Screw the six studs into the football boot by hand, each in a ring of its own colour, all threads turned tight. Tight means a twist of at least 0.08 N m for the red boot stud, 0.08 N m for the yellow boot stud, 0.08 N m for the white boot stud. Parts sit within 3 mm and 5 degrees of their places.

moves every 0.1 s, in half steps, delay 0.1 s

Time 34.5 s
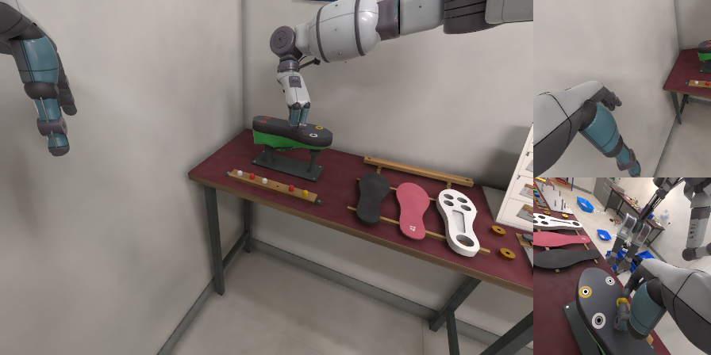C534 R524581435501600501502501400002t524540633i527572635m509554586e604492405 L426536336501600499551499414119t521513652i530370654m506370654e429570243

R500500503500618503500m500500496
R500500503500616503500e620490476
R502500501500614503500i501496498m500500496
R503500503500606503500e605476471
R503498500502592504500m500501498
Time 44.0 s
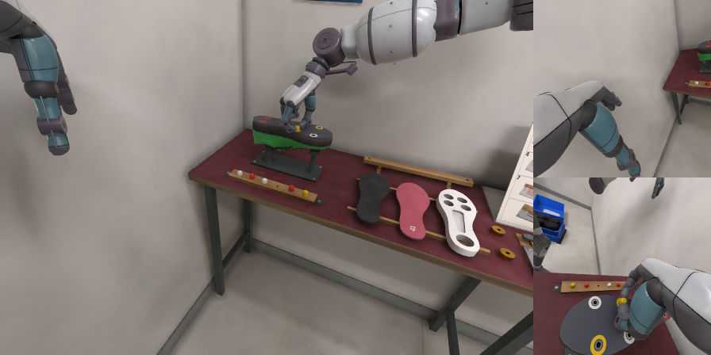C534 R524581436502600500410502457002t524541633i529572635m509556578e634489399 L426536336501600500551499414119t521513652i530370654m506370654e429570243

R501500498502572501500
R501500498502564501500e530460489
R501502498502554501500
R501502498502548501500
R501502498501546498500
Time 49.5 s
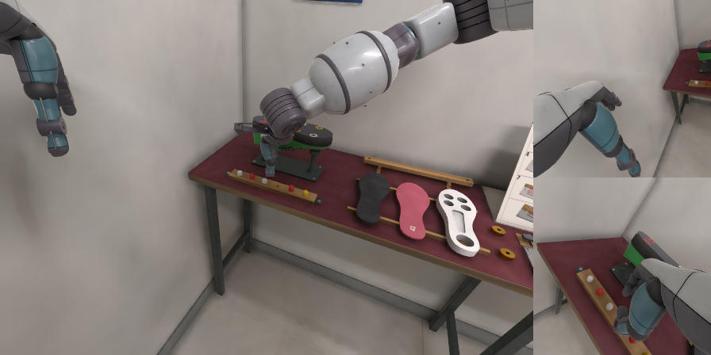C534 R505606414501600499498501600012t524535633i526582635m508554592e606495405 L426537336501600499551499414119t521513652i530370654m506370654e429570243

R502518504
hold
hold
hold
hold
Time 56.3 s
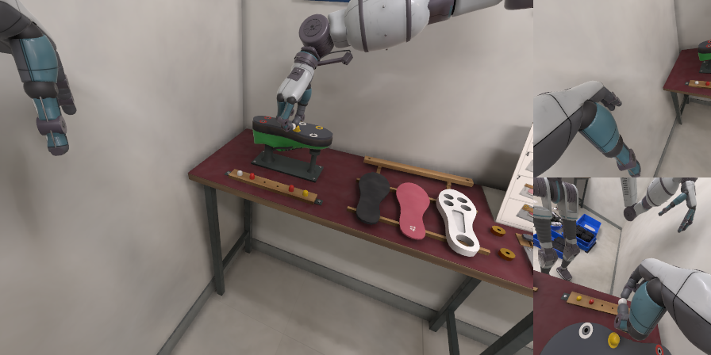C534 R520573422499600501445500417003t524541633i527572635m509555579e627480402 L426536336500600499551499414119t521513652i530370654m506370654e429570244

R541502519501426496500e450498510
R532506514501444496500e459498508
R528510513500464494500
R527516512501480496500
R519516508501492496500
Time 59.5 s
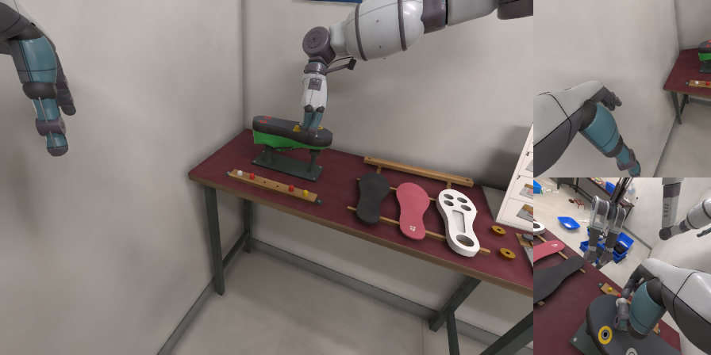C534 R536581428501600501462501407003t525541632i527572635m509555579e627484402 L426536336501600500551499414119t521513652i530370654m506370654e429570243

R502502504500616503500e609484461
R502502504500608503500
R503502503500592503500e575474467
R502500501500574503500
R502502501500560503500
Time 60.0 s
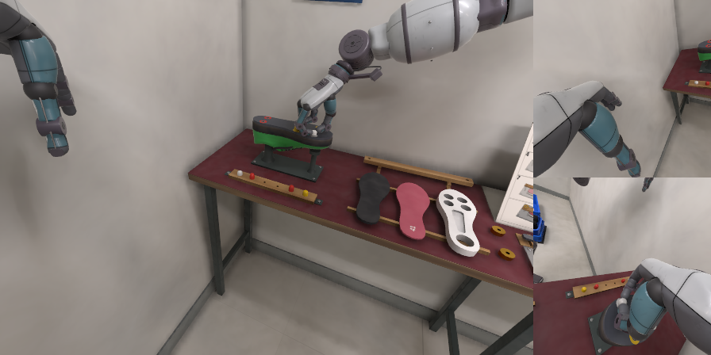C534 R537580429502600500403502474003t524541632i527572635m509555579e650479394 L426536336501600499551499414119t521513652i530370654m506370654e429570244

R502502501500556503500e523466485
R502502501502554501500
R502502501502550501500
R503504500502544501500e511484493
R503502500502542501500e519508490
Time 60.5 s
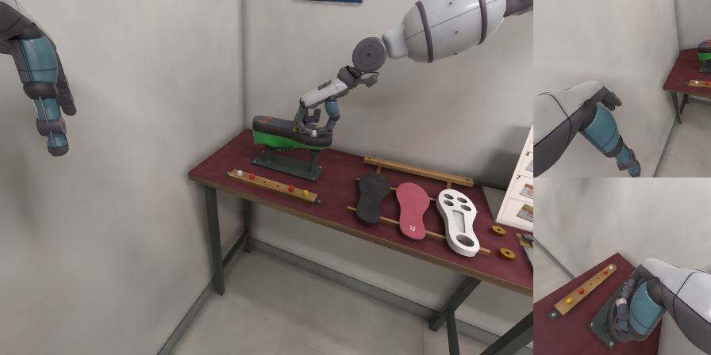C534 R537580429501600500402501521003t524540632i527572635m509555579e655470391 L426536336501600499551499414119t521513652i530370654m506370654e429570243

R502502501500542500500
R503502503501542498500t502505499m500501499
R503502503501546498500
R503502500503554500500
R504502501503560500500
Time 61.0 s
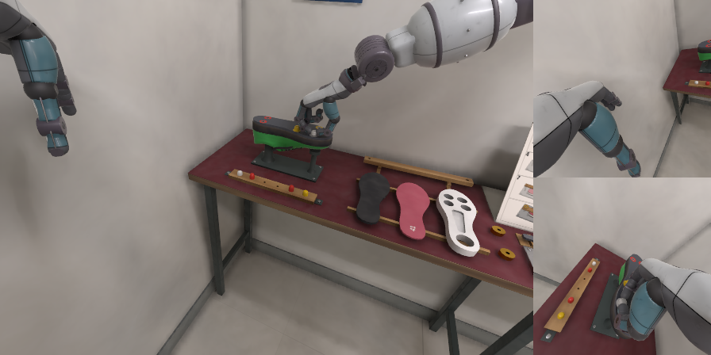C534 R538580429501600499417501556003t524540633i527572635m509556579e659474389 L426536336501600499551499414119t521513652i530370654m506370654e429570243

R503502503503564500500
R503502500501574498500e477522515
R503502500501588498500
R501502498501600498500e433518535
R503502497501610498500
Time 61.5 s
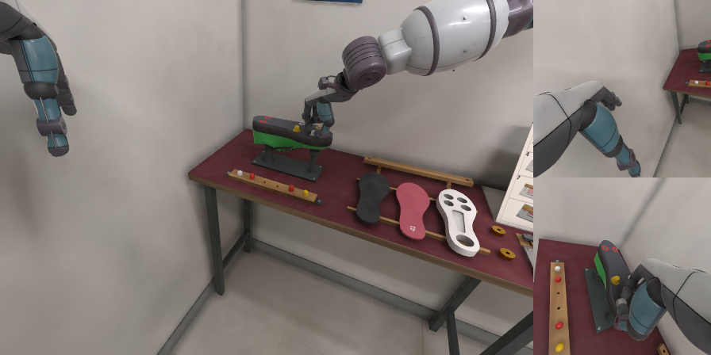C534 R538580428500600499469501595003t524540633i527572635m509556579e656481391 L426536336500600499551499414119t521513652i530370654m506370654e429570243

R501502496503618497500e392522548
R501502496501622496500
R498502496500622494500e384530538
R498502496500622494500
R497500497500612494500e409534520
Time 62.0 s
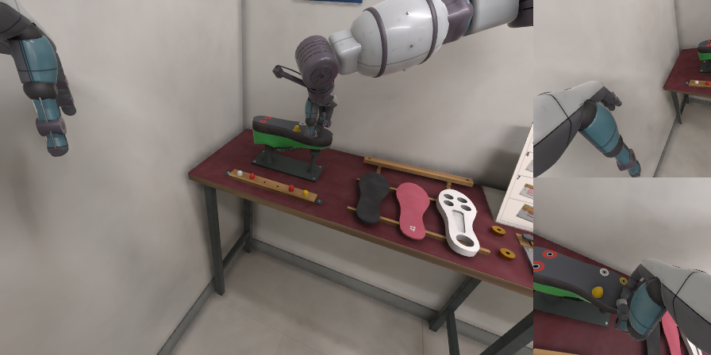C534 R538580427497600500567502574003t524540633i527572635m509556579e632487400 L426536336500600499551499414119t521513652i530370654m506370654e429570243

R497502497498570496500
R498502499498528496500
hold
hold
R500500500t502504500i501496498
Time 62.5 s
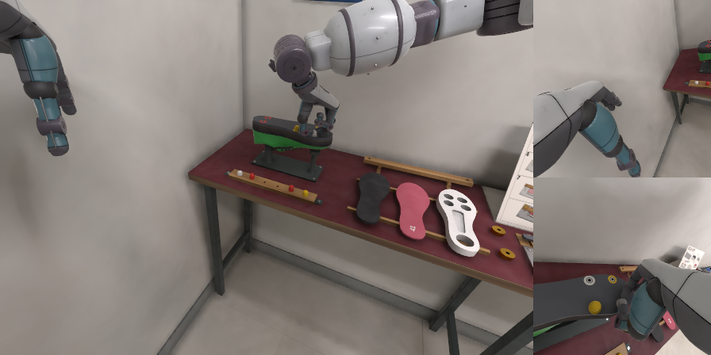C534 R538580427499600501592501540003t524540633i527572635m509556579e621492403 L426536336500600499551499414119t521513652i530370654m506370654e429570244

R500498500498492499500t500501500i500499500
R500496503498450499500t500499500i500501500
R502498504498406499500e562464489
R503498503497382500500t500499499i500500499
R503498503499376502500t500499500i500501500e607462470
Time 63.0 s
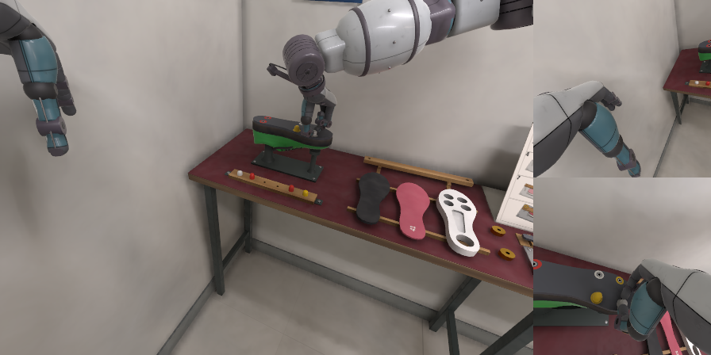C534 R538580428500600500566500575005t524539633i527573636m509556579e626489402 L426536336501600499551499414119t521513652i530370654m506370654e429570244

R503500503499374502500t500497500i500503500
R502500504500376503500e617474452
R499500504499384504500t500499500i499503500m500499503
R499498504499394504500t500501500i499502500m500500507
R499500502497408503500t500502500m500500507e560482467
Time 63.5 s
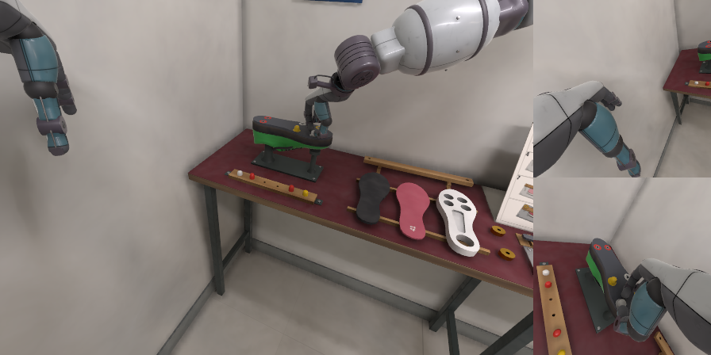C534 R538580428502600500466501594009t524537633i527577636m509555580e652481393 L426536336501600500551499414119t521513652i530370654m506370654e429570244

R497498503497424503500m500500507
R497500503497436503500m500499506
R499504502497440503500m500499506e505474497
R497500500497442503500
R496498502497450503500e482456509
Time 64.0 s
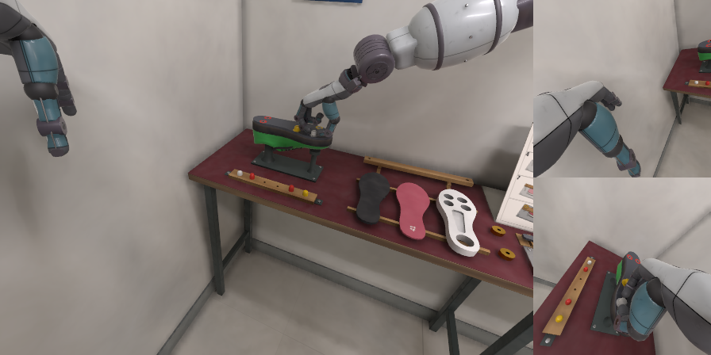C534 R538580429502600501417501555007t524538633i526578636m509554591e660476388 L426536336501600499551499414119t521513652i530370654m506370654e429570243

R497498503496456502500m500500501
R497498503497460500500
R497500500497460500500e497520503
R498502499499460502500e510546498
R500502500499454502500e507558498
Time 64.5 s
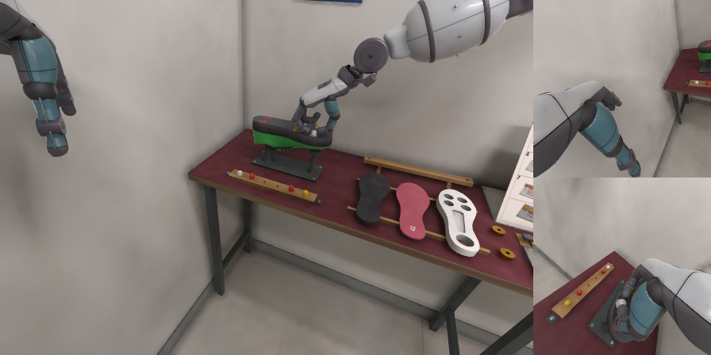C534 R537580429501600500402501520007t524538633i526578636m509554592e656471390 L426536336501600499551499414119t521513652i530370654m506370654e429570243

R500500500500446500500
R496498499499438502500
R494500498499434502500
R495502496500424500500
R497502497498408499500e429524534
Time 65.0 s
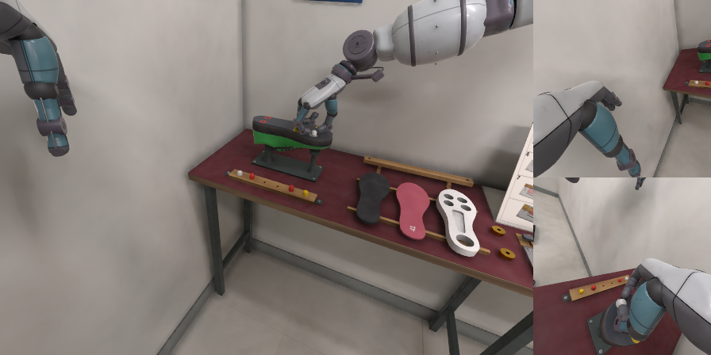C534 R537580429500600501405500469007t524538633i526578636m509554592e654483391 L426536336500600499551499414119t521513652i530370654m506370654e429570243

R497502497498394499500
R497502497498384499500e390512543
R497500497500378497500
R497500497500376497500e379496534
R500502497501376496500e382482528
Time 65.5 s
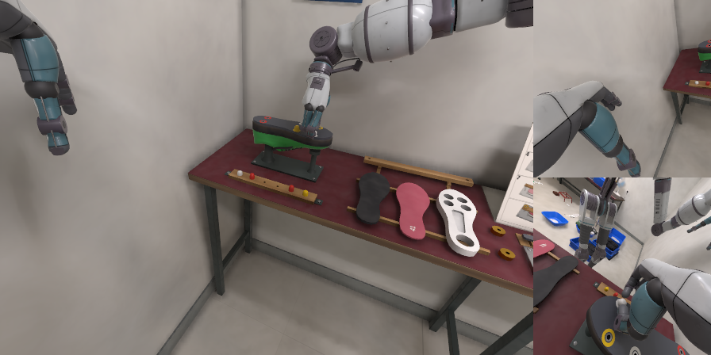C534 R536580427498600500473500404007t524538633i526578636m509554592e632488400 L426536336500600499551499414119t521513652i530370654m506370654e428570244

R503500500501374496500e395472522
R504498501504374495500i500497500e415472514
R506502500504374495500i501495500e435474508
R504498501504390495500i501495500
R504500501502434494500i500499499
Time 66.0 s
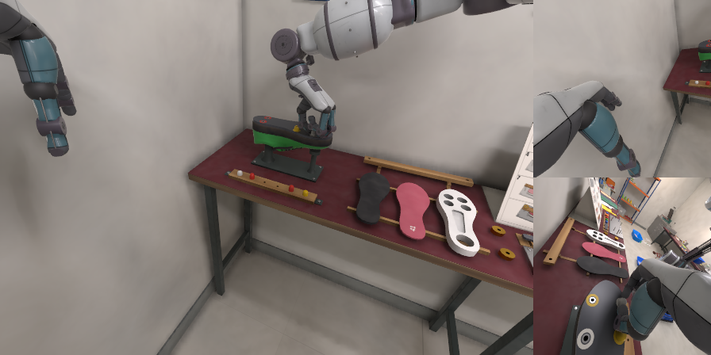C534 R537580427498600499574501433005t525539633i527575636m509554592e610483405 L426536336500600499551499414119t521513652i530370654m506370654e429570243

R503506503503476497500t500502499i500498498
Rt501504499i501497498m500500497
R500502503501512498500t501506498i501495498m500499496
R499502502501554498500e506508500
R497502503501594498500t501505499i501494498m500500496
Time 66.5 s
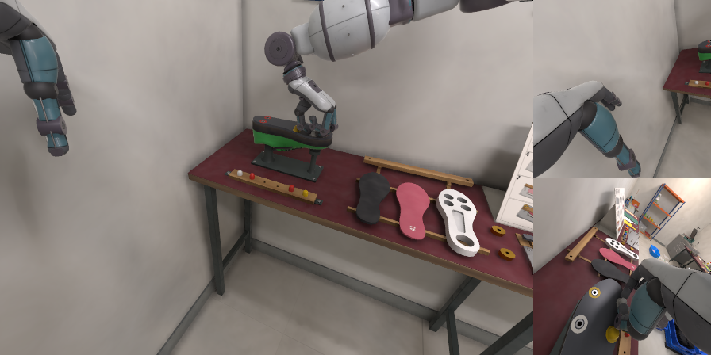C534 R537581426499600500582501442002t524541632i527573635m509554589e608482405 L426536336501600499551499414119t521513652i530370654m506370654e429570243

R496502505500614500500m500500496e544520495
R497502503500618500500m500500496
R497502503500618500500m500500496e578512488
R499502504500618500500
R499502504500618503500t501505498m500500496e606502474
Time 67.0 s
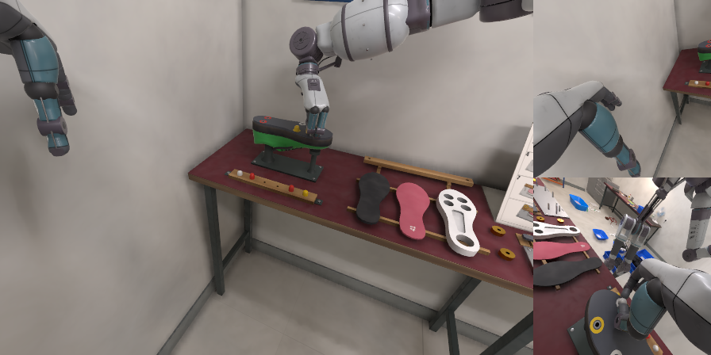C534 R536581427501600501496501400002t524541633i527572635m509554583e619486404 L426536336501600499551499414119t521513652i530370654m506370654e429570243

R500502503500618503500
R502500504500620503500e614488460
R503502503500614503500m500501498
R503500503502598504500e588480461
R503500503502584504500
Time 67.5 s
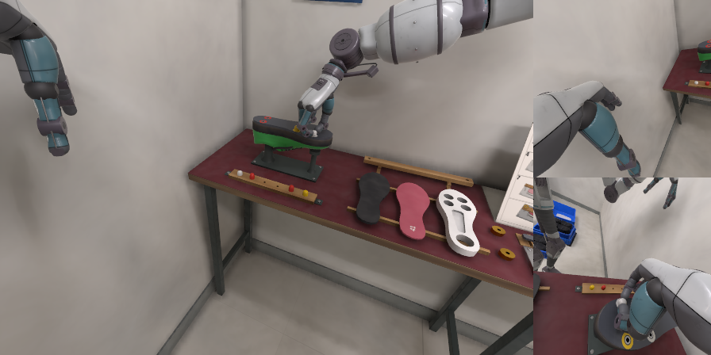C534 R536580429502600500413502451002t524540632i528572635m509555579e645484396 L426536336501600499551499414119t521513652i530370654m506370654e429570244

R503502503502576501500
R503502500502564501500e537470481
R503500500502552501500
R502502501502548501500
R502502501502546501500
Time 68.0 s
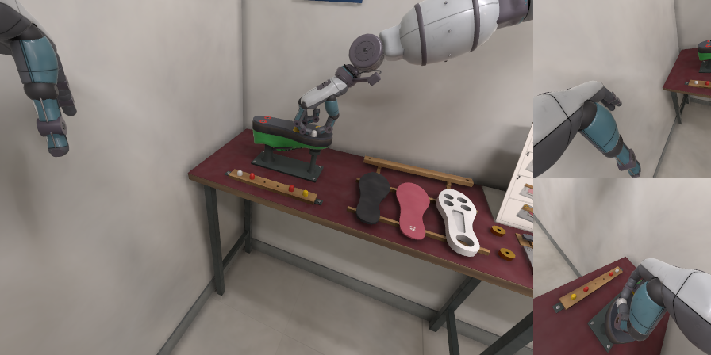C534 R537580429501600499400501507002t524541632i527572635m509555579e656477390 L426536336501600499551499414119t521513652i530370654m506370654e429570243

R503502500502546501500
R503502500502546501500
R503502500500546500500
R503502500501546498500
R502502501503546500500
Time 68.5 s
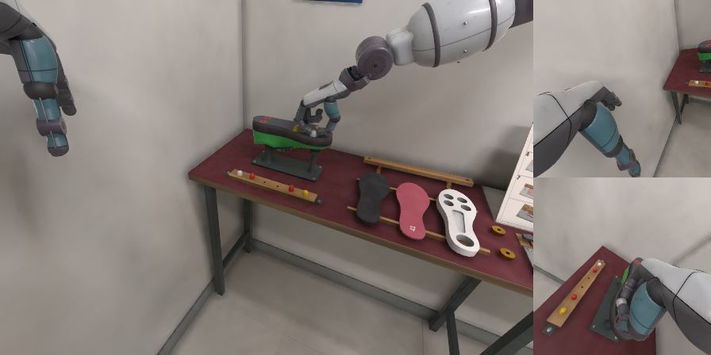C534 R537580429501600499411501546002t524541632i527572635m509555579e659474389 L426536336501600499551499414119t521513652i530370654m506370654e429570243

R502500501503546500500
R503500500501556498500
R503502500501570498500
R501502498503578500500t501507498m500501500e470520517
R501500498503590500500
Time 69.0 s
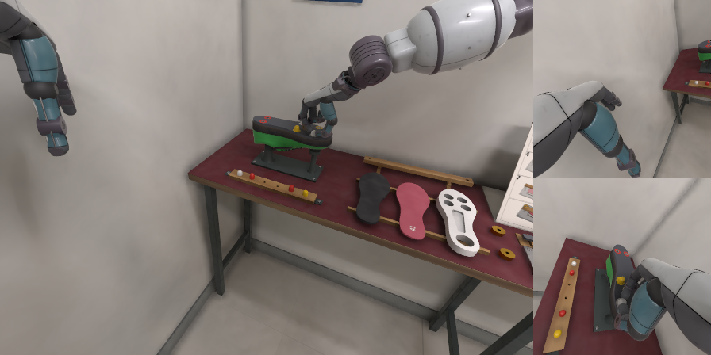C534 R538580429500600499445501584002t524541632i528572635m509555579e659480388 L426536336500600499551499414119t521513652i530370654m506370654e429570244

R501500496501602498500e425518539
R501502496501612498500
R498502496501616496500e390522546
R498502496501618496500
R498502496501618496500e387528535
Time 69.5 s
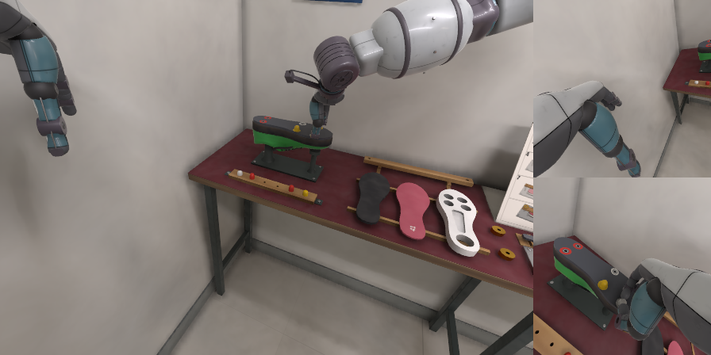C534 R538580428498600499535501594003t523541633i527572635m509556579e642486397 L426536336500600499551499414119t521513652i530370654m506370654e429570243

R498504496498616496500
R497502497498614496500t502505498i500496499m500500501e411538519
R497502497498580496500
R498504499498536496500
hold
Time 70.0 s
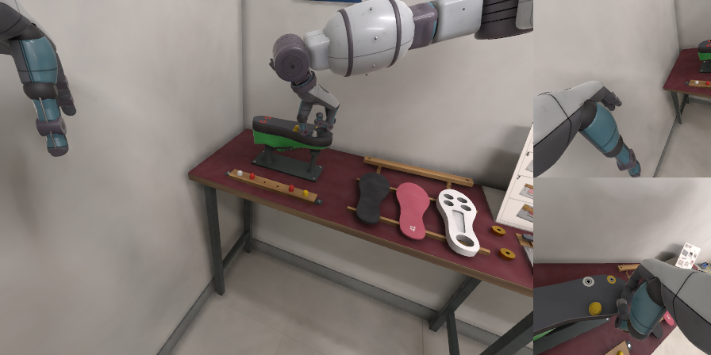C534 R538580427498600501594501534003t523541633i527572636m509556580e621494403 L426536336500600499551499414119t521513652i530370654m506370654e429570243

Rm500499501
Rt502504499i501497499
R500502500t500502499i500499499m500500501
R500500500497496500500t499500500i500501500m500501499
R502500501497462500500t500499500
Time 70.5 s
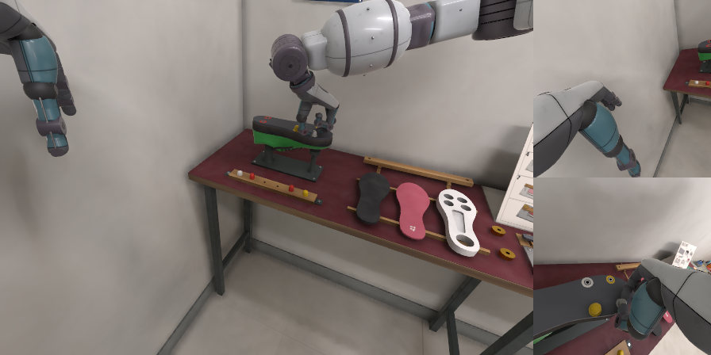C534 R538580427499600501594500533003t523541633i527573636m509555581e619494403 L426536336501600499551499414119t521513652i530370654m506370654e429570243

R503500503498420499500t500499500i500501500e548468493
R503498503498392499500t501498500
R503498503499384502500t500497500i500502500e592460478
R503500503499382502500t500497500i500502500
R502500504499382502500t500499500i499504500m500499504e612470461
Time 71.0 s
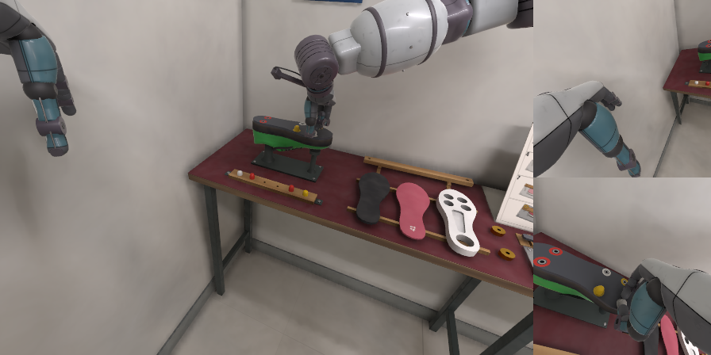C534 R538580428500600499544500590007t523538633i527575636m509556579e632488400 L426536336501600499551499414119t521513652i530370654m506370654e429570243

R500500506499384502500t500501501m500500507
R499500504497386503500m500500507e601478452
R500500503499396504500t501501500m500500507
R499498504499410504500m500499506e558478468
R499500502497420503500i500499500
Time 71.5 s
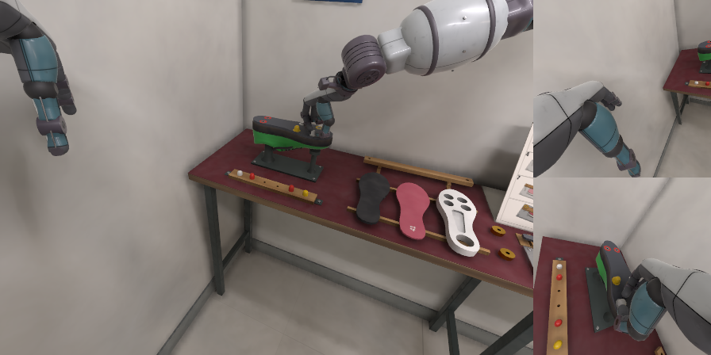C534 R538580429502600500451501587008t524538633i526578636m509555589e656482390 L426536336501600500551499414119t521513652i530370654m506370654e429570243

R496500502496430505500
R497498503497444503500m500500501
R499500502497452503500m500500501e495470503
R497500500497454503500e482460509
R497500503499456502500m500500501
